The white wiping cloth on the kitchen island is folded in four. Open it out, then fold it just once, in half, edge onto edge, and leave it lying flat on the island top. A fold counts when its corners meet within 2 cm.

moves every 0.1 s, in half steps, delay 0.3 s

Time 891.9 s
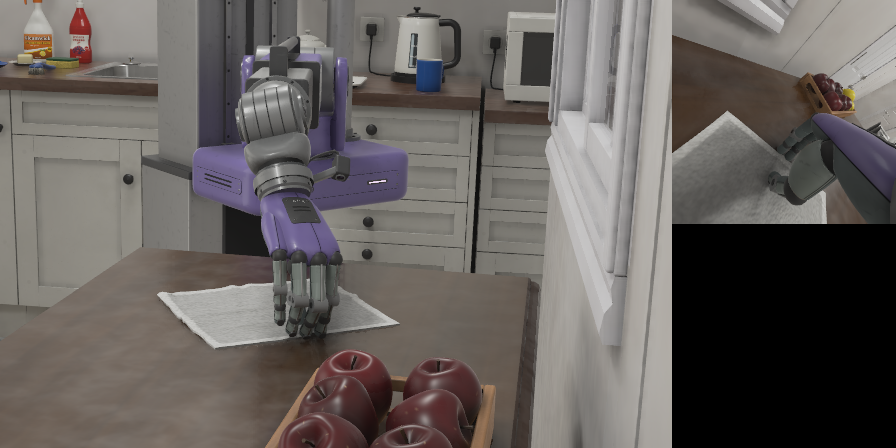C513 R493591541493600498544502410024t515528622i521568623m504567623r487567619l472567608e481541591

Rt500504500i500497500m500495500r500495500l500496500
Rt500504500i500497500m500495500r500495500l500496500
R500502500500500500500t500505500i500496500m500495500r500495500l500495500
Rt500505500i500496499m500495500r500495500l500495499
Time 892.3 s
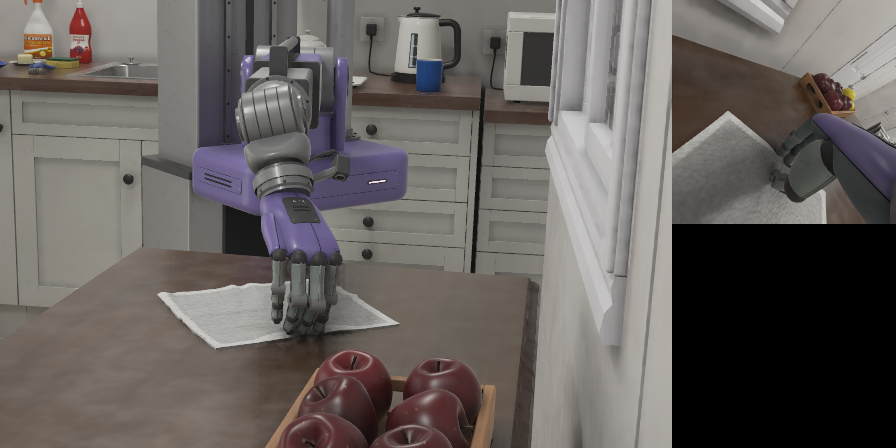C513 R493591541493600499543502410016t515531622i521565623m504560623r487560620l472561608e481541591

Rt500505500i500496499m500495500r500495500l500495499
Rt501505500m500495500r500494500l500496499
R500500500t501505500i500501500m500495500r500494500l501500500
R500496500t501506500m500495500l501500500
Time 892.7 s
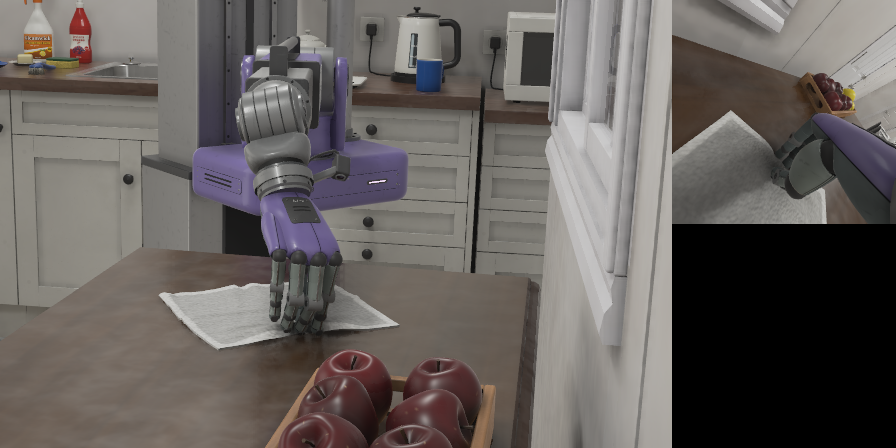C513 R493591541493600499543502410006t514536622i521560622m504554623r487554620l472555607e481541590

R498490502t501507499l500497500
R499484504t501508499l500501500
R497480507t500509499i500502501l500499500
R497478507i500505501l500498500
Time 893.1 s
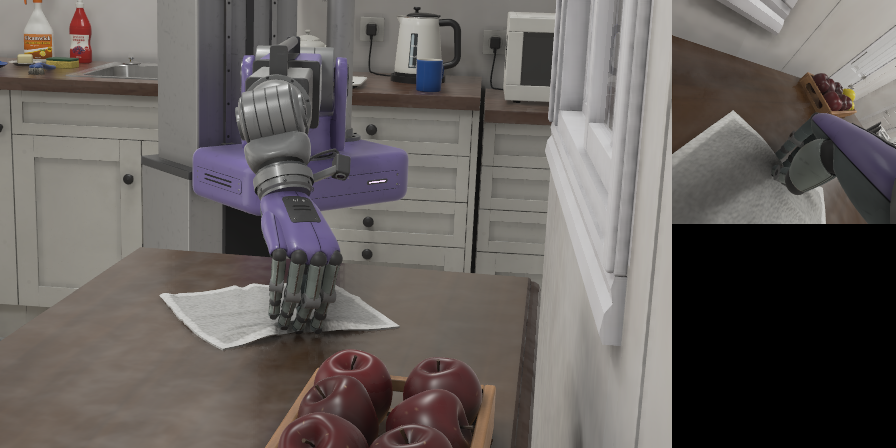C513 R493590541493600499543502410002t515538623i521560622m504550624r487548620l473553607e481540591

R497480507t501514494i500498500m501493497r500503500l500499500
R497480507t503525487i500489497m501489494r500501500l500499500
Rt504532480i500483495m502486492
Rt503529483m502487493
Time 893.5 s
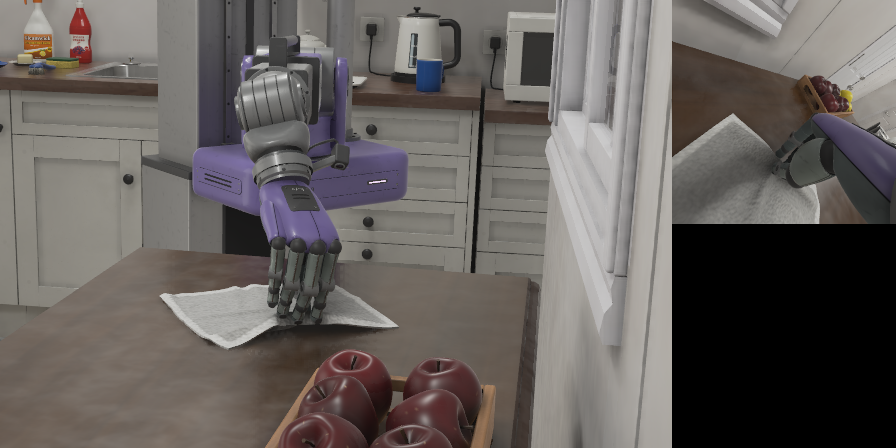C513 R492586542493600499543502410000t516543624i521563623m503552625r487548620l472551606e480537592

R500498502
hold
Ri497485495
hold
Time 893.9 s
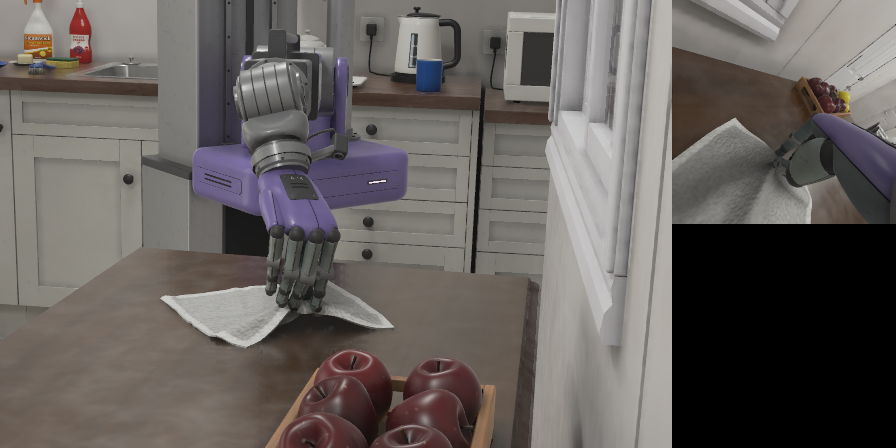C513 R492585543493600499543502410000t519548621i523561623m505550624r487548620l472551606e480536592

hold
hold
R495486513498500498500
R487476525495498497500
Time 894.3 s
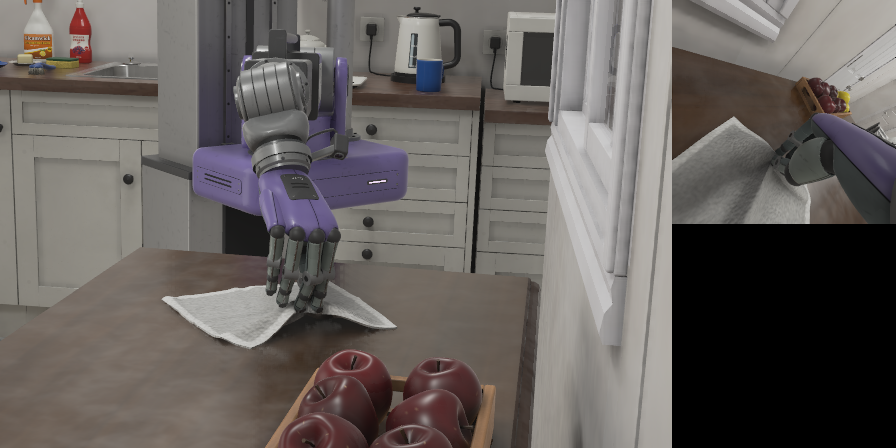C513 R492585543493600499544502410000t521548621i521562623m508551625r487548620l472551606e480536592

R479472544491498496500
R473476555489498494500
R469484564489498494500
R469492564489496494500
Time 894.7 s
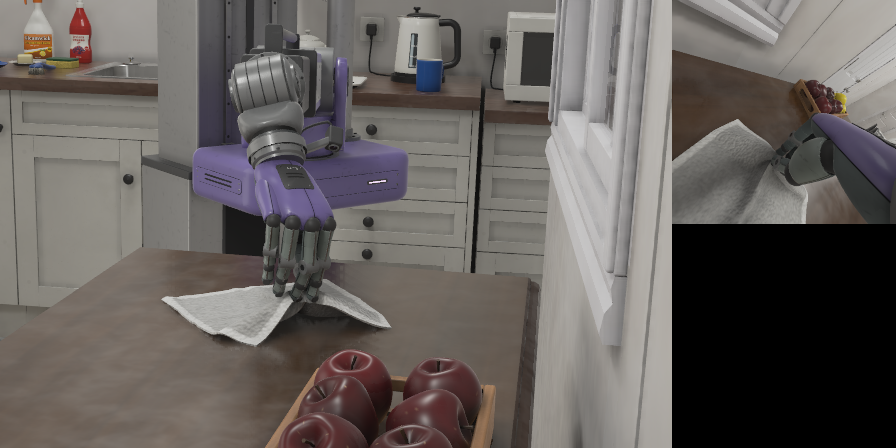C513 R489581549495600494544497410000t521548621i521562623m508551625r487548620l472551606e478534598

R469504564489496494500
R468514562490498494500
R472526559490498494500
R473532555490498494500
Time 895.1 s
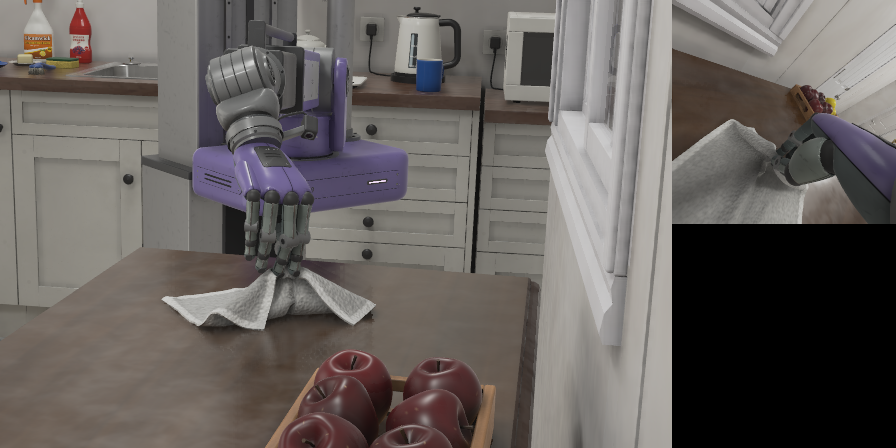C513 R484580560499599486546488412000t521548621i521562623m508551625r487548620l472551606e470535614

R480530541491498496500
R487524525493498497500
R494512511
hold
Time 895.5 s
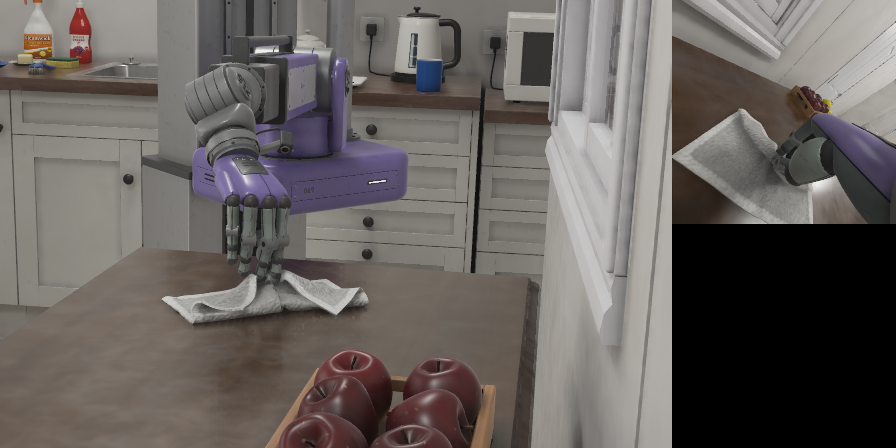C513 R478586570503598479547480414000t521548621i521562623m508551625r487548620l472551606e464543628

hold
hold
R490500502
R481500506
R477500507
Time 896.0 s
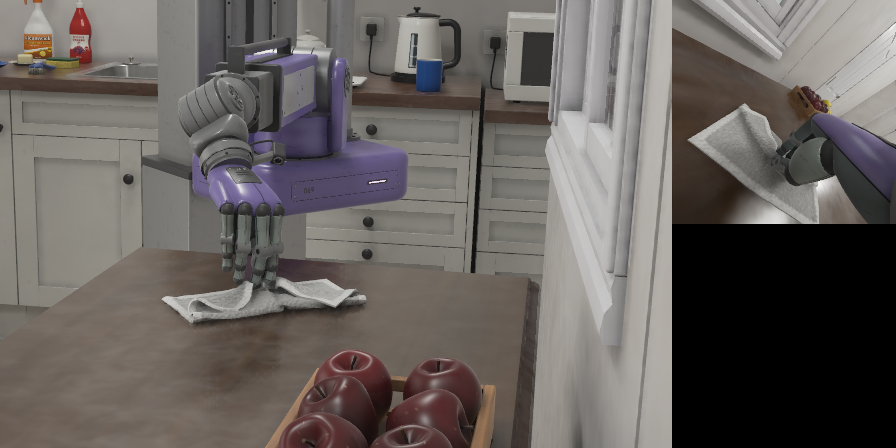C513 R478587571504598478547479414000t521548621i521562623m508551625r487548620l472551606e463545629

R479500507
R487500505
hold
R498500500
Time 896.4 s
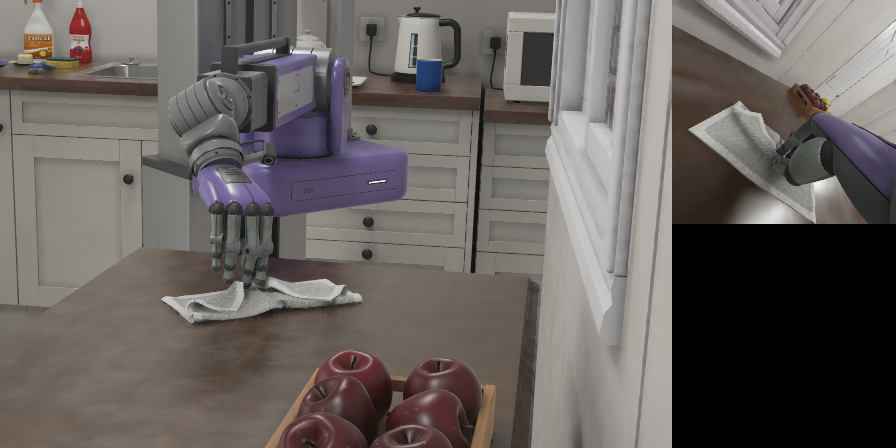C513 R474588572504598478547479414000t521548621i521562623m508551625r487548620l472551606e460545630

hold
hold
hold
Rt498525484
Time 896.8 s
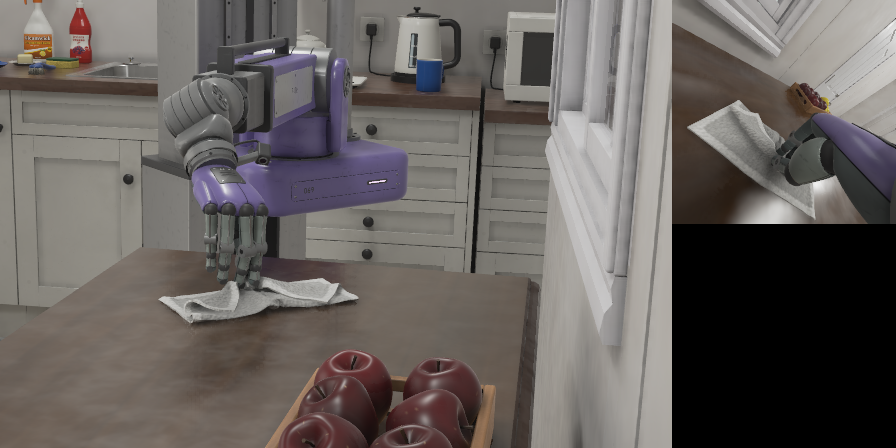C513 R473588573504598478547479414000t521548621i521562623m508551625r487548620l472551606e459545630

Rt497516490i499489497m497493495r500505500l499504501
Rt495496498i499497499m497505498r500511501l499510502
Rt494483501i500503500m498513499r500514500l500517501
Rt494480501i500504500m499514500r500512500l501512501
Rt496483502i500504501m499513500
Rt499493501m499506500r500504499l501503500
Rt500499500m500502500
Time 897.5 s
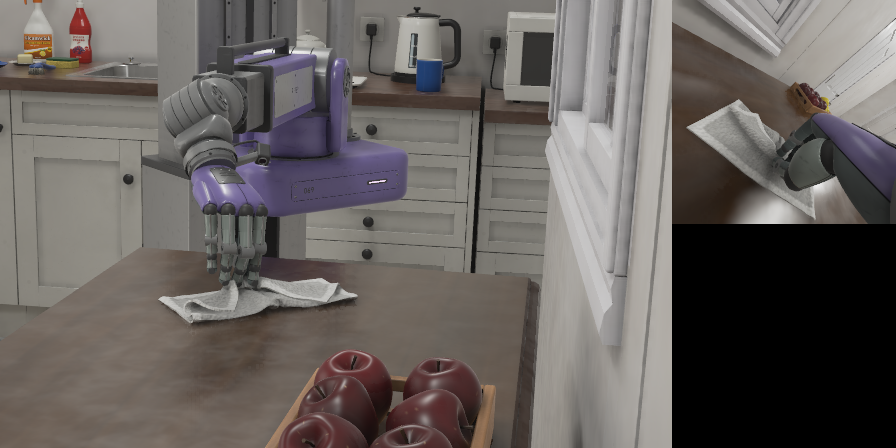C513 R473588573504598478547479414008t517539621i521563622m505559623r487561620l471564608e459545630

R500498502502500500500r500501500
R499496506511500506500t500501500
R494496511523500513500
R490502519528498516500
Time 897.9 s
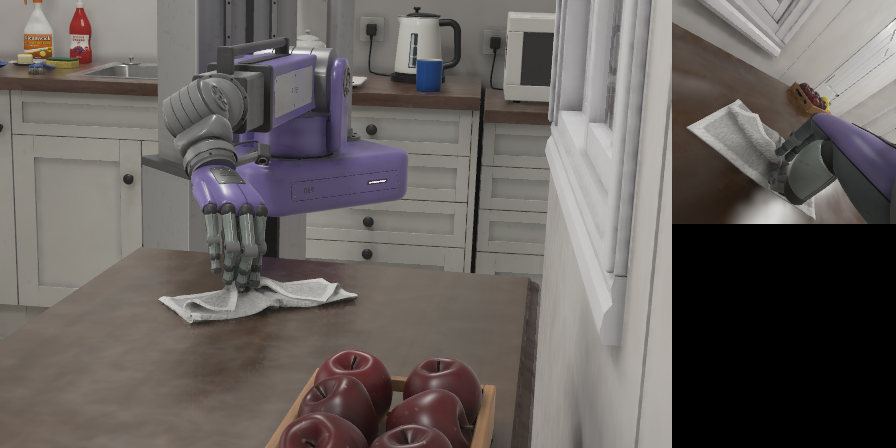C513 R473588573504598478547479414024t515528622i521566623m504567623r487566619l473568608e459545630

R485506526530498516500
R482502532528496516500
R481494533526494515500
R486474521517484511500
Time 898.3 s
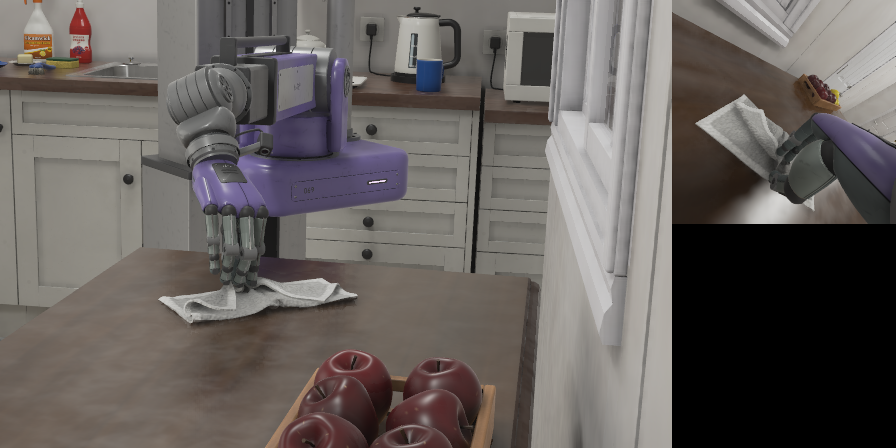C513 R470589577494600496549499413023t515529622i521566623m504566623r487566620l473569608e461540626

R495458503510476506500
R506464478505470505500
R511480459505470503500
R513496448505470503500
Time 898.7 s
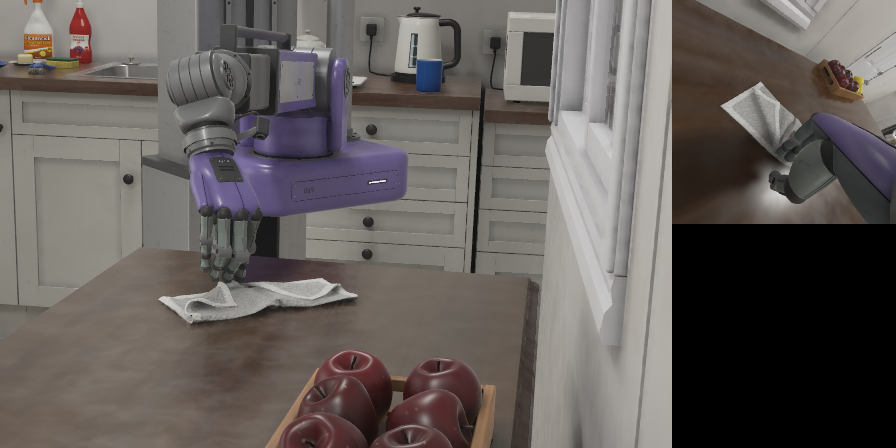C513 R467584581485599508557515419023t515529622i521566623m504566623r487566620l473569608e460533623

R513502446503470503500
R513506446503468503500
R514506450503472503500
R507502468502482502500
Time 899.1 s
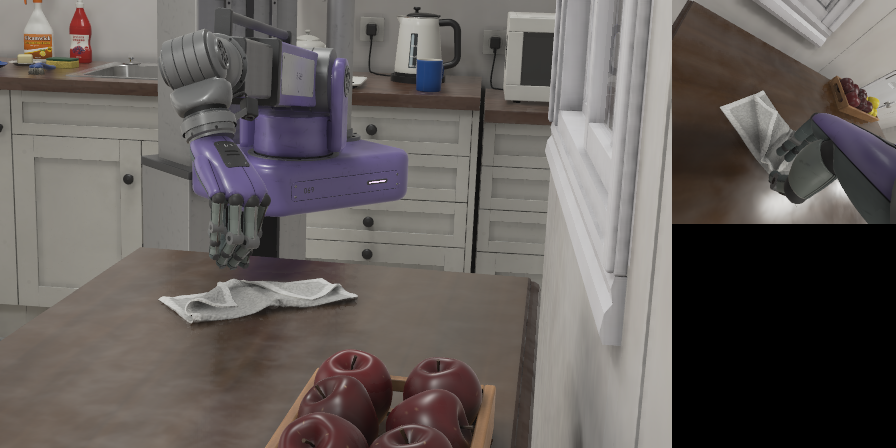C513 R470582572481598507572519434023t515529622i521566623m504566623r487566620l473569608e460531609

hold
hold
R501498504
hold
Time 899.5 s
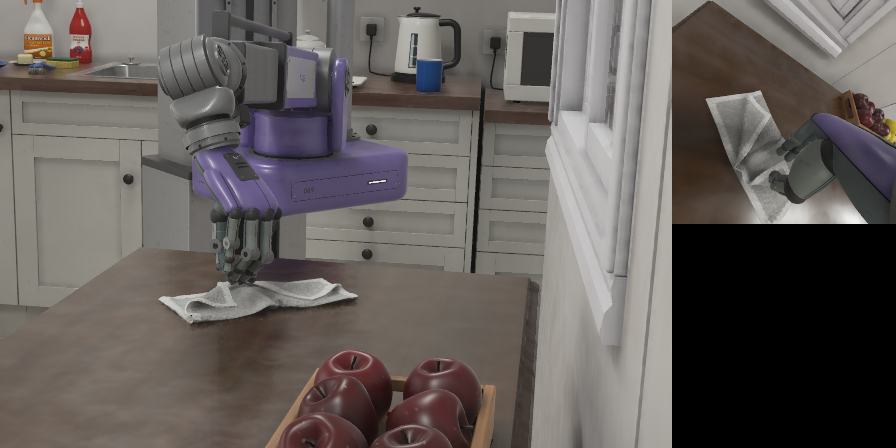C513 R471583564479598506581521445023t515529622i521566623m504566623r487566620l473569608e461531598

hold
R502506500500490500500
R503512497500480500500
R503514495500478500500
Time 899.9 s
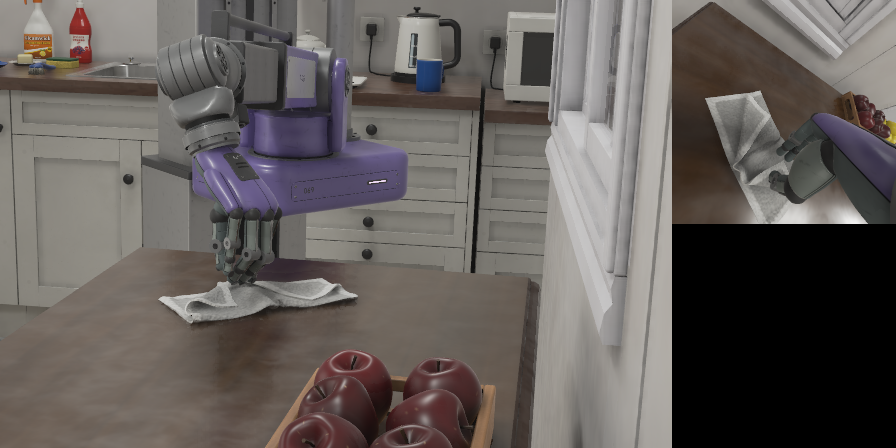C513 R471583565479598506581521444023t515529622i521566623m504566623r487566620l473569608e461531599

R501514496500482500500
R500514498500488500500
R494514501
R473508508
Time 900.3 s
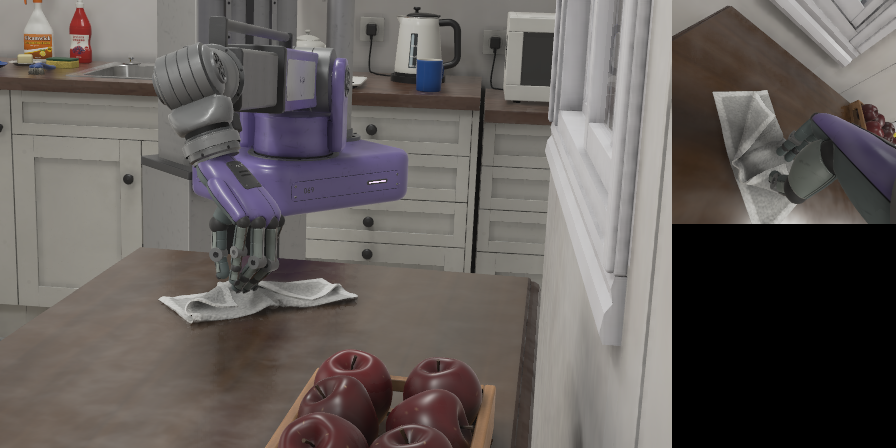C513 R472586563478598503588521457023t515529622i521566623m504566623r487566620l473569608e460533596

R454502514
R440500517
R440498515
R440498515
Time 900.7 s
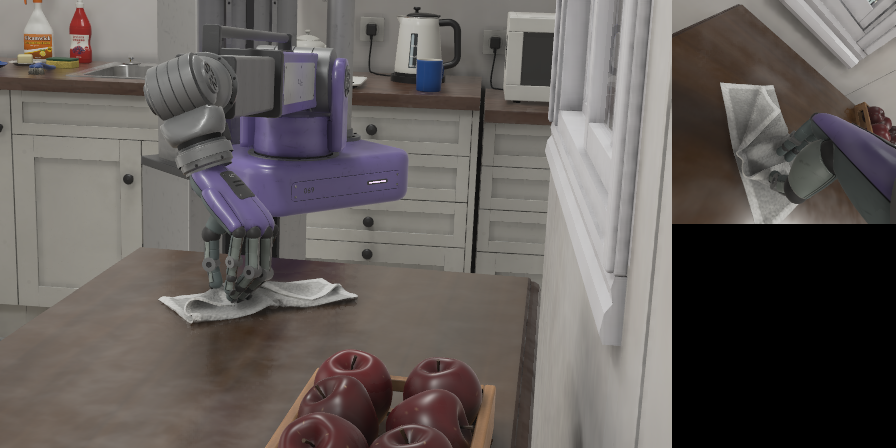C513 R467588565478598503588521458023t515529622i521566623m504566623r487566620l473569608e456535596

R442498515
R442498517
R446494516
R468478511500504500500
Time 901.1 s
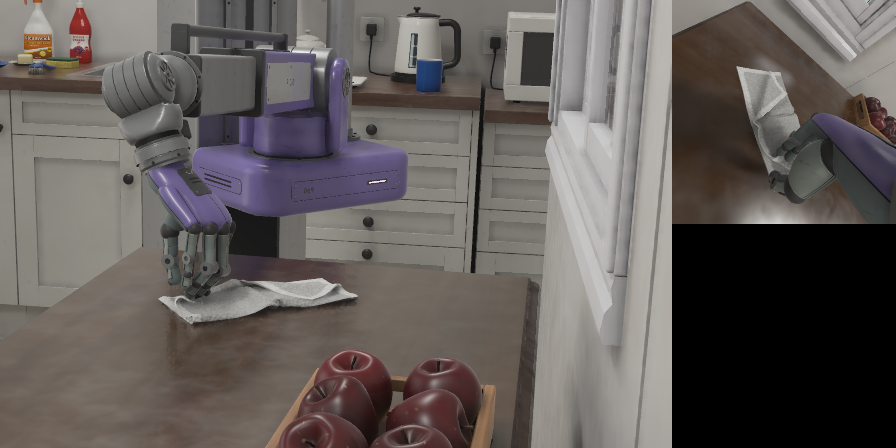C513 R455588568478598502588521458023t515529622i521566623m504566623r487566620l473569608e445535599

R493464506500508500500
R523466501500520500500
R541478501500532502500
R551488501500538500500
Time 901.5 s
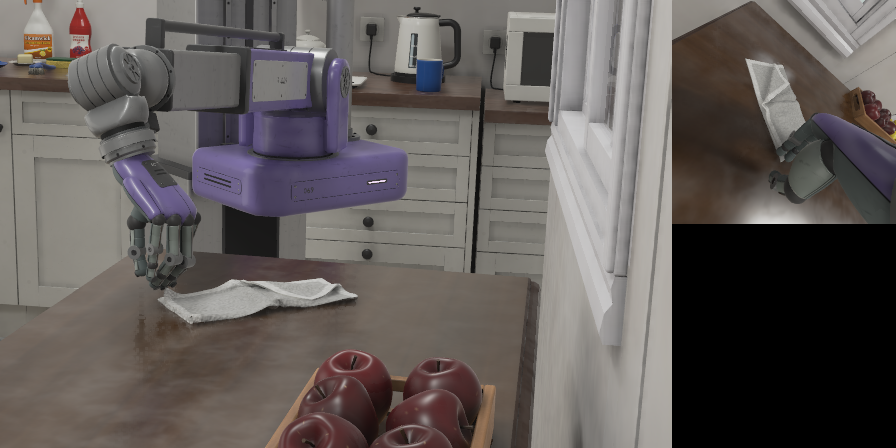C513 R448585570479598503587520456023t515529622i521566623m504566623r487566620l473569608e439532601

R554494503500538500500
R552498503500538500500
R551500501500538500500
R551500501498538500500
